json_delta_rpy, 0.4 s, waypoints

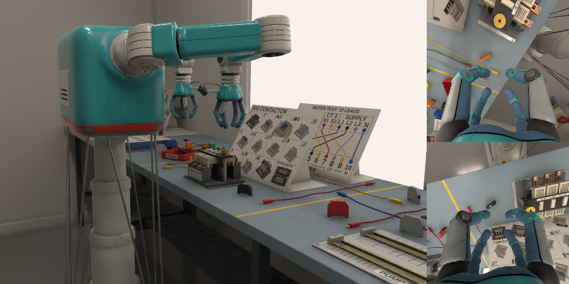R 355 -143 230, 0 0 -100, 81 58 0, 40, tips 0 -27 123, 26 0 123, 0 26 123, -27 0 123. L 336 195 230, 2 0 -100, -28 -96 0, 40, tips 0 27 123, 26 0 123, 0 -26 123, -26 0 123. Base. Camera -297 -1329 381, 44 88 -15, 89 -45 0

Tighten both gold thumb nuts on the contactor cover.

{"done": true}
